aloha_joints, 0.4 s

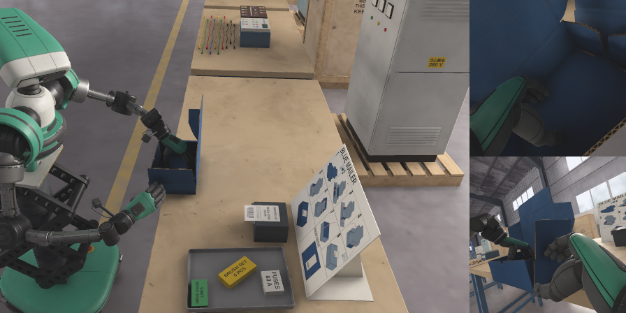R joints 4 24 10 104 118 -58 -34, 480 -176 56, 12 95 -28, 79 8 61, 55, tips 15 12 125, 21 81 125, 4 83 125, -12 84 121, -27 85 109. L joints 67 26 -61 101 36 -83 48, 556 19 18, -2 1 -100, -97 22 2, 68, tips 15 -6 125, 21 -90 126, 4 -88 125, -12 -89 121, -27 -91 109. Torso joints 204. Base. Camera 744 -1351 1012, 2 83 -56, 100 0 4
[1.168, 0.454, -1.059, 1.759, 0.623, -1.453, 0.831, 0.71, 0.015, -0.006, 0.125, 0.021, -0.090, 0.126, 0.004, -0.088, 0.125, -0.012, -0.089, 0.121, -0.027, -0.091, 0.109, 0.066, 0.415, 0.172, 1.808, 2.060, -1.004, -0.597, 0.57, 0.015, 0.012, 0.125, 0.021, 0.081, 0.125, 0.004, 0.083, 0.125, -0.012, 0.084, 0.121, -0.027, 0.085, 0.109, 0.204, 0.000, 0.000, 0.000]

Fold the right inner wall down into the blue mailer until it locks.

[1.163, 0.441, -1.064, 1.711, 0.653, -1.446, 0.807, 0.80, 0.015, -0.005, 0.125, 0.021, -0.087, 0.125, 0.005, -0.107, 0.126, -0.012, -0.089, 0.121, -0.027, -0.091, 0.109, 0.357, 0.454, 0.095, 1.613, 2.056, -1.261, -0.958, 0.61, 0.015, 0.011, 0.125, 0.022, 0.085, 0.125, 0.004, 0.083, 0.125, -0.012, 0.084, 0.121, -0.027, 0.085, 0.109, 0.203, 0.000, 0.000, 0.000]
